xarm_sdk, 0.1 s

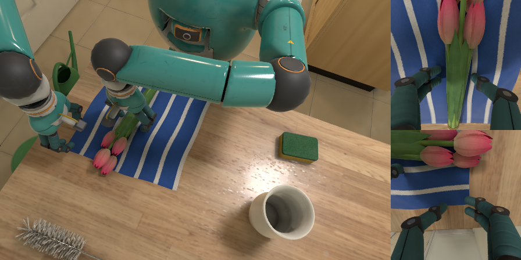R 584 -100 44, 0 0 -100, 100 6 0, 32, tips 0 -25 146, 12 24 146, -12 24 146. L 476 3 22, 0 0 -100, -2 -100 0, 55, tips 0 37 146, 12 -35 147, -12 -36 147. Base. Camera 688 223 614, -39 -9 -92, -40 91 8
right.set_servo_cartesian([584.2, -99.9, 44.1, 180.0, 0.0, 93.6])
right.set_gripper_position(216)
right.move_thumb(0.0, -25.1, 145.6)
right.move_index(11.5, 24.0, 146.4)
right.move_middle(-11.5, 24.0, 146.4)
left.set_servo_cartesian([476.1, 3.1, 22.4, -179.8, -0.2, -1.2])
left.set_gripper_position(373)
left.move_thumb(0.0, 36.9, 145.6)
left.move_index(11.5, -35.4, 146.6)
left.move_middle(-11.5, -35.7, 146.6)
base.move(0.0, 0.0, 0.0)

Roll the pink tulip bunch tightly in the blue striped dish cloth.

right.set_servo_cartesian([584.2, -100.0, 44.2, 180.0, 0.0, 93.6])
right.set_gripper_position(217)
right.move_thumb(0.0, -25.8, 146.2)
right.move_index(11.5, 24.1, 146.2)
right.move_middle(-11.5, 24.1, 146.2)
left.set_servo_cartesian([476.1, 3.1, 34.4, -179.8, -0.2, -1.2])
left.set_gripper_position(377)
left.move_thumb(0.0, 37.1, 145.6)
left.move_index(11.5, -35.5, 146.7)
left.move_middle(-11.5, -35.3, 146.6)
base.move(-0.1, 0.0, 0.0)
